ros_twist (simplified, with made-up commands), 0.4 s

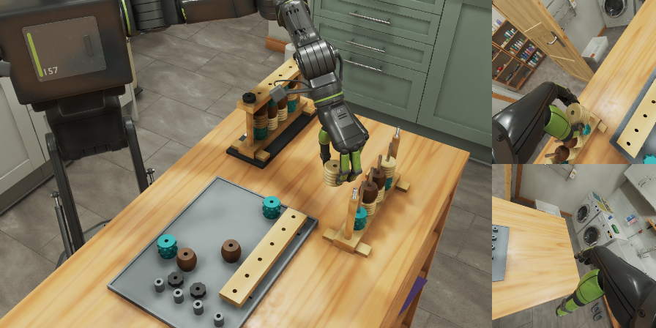R 580 -179 341, 0 0 -100, 100 0 0, 96, tips 15 -12 123, 21 106 124, 4 106 125, -13 107 122, -28 104 102. L 607 455 213, 0 0 -100, -98 -20 -1, 34, tips 15 -20 124, 24 -70 126, 6 -69 125, -10 -43 56, -22 -42 51. Base. Camera 1302 27 938, -71 24 -66, 34 94 -2

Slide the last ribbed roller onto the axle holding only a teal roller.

right_twist: {linear: {x: 0.000, y: 0.000, z: 0.000}, angular: {x: 0.00, y: 0.00, z: 0.00}}
right_gripper: {position: 0.096}
right_thumb: {thumb_x: 0.000, thumb_y: 0.000, thumb_z: 0.000}
right_index: {index_x: 0.000, index_y: 0.000, index_z: 0.000}
right_middle: {middle_x: 0.000, middle_y: 0.000, middle_z: 0.000}
right_ring: {ring_x: 0.000, ring_y: 0.000, ring_z: 0.000}
right_little: {little_x: 0.000, little_y: 0.000, little_z: 0.000}
left_twist: {linear: {x: -0.004, y: 0.147, z: 0.038}, angular: {x: -0.01, y: 0.01, z: -0.33}}
left_gripper: {position: 0.020}
left_thumb: {thumb_x: 0.000, thumb_y: 0.000, thumb_z: 0.000}
left_index: {index_x: 0.000, index_y: 0.000, index_z: 0.000}
left_middle: {middle_x: 0.000, middle_y: 0.000, middle_z: 0.000}
left_ring: {ring_x: 0.000, ring_y: 0.000, ring_z: 0.000}
left_little: {little_x: 0.000, little_y: 0.000, little_z: 0.000}
cmd_vel: {linear: {x: 0.000, y: 0.000}, angular: {z: 0.000}}
